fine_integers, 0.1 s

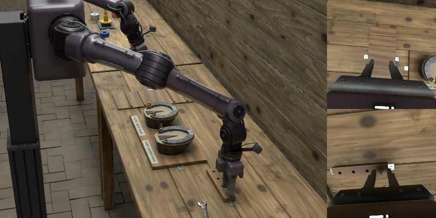R 541 -457 43, 0 0 -100, 1 -100 0, 32. L 459 347 169, 43 0 -90, 0 -100 1, 44. Camera -25 -1727 1029, 23 86 -45, 97 -25 2
54053,-45656,4252,-31408,-161,24,3193,45873,34741,16947,30612,35,6841,4369

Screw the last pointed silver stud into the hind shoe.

54087,-45643,3760,-31416,-131,-18,3193,45880,34709,16949,30608,37,6840,4369
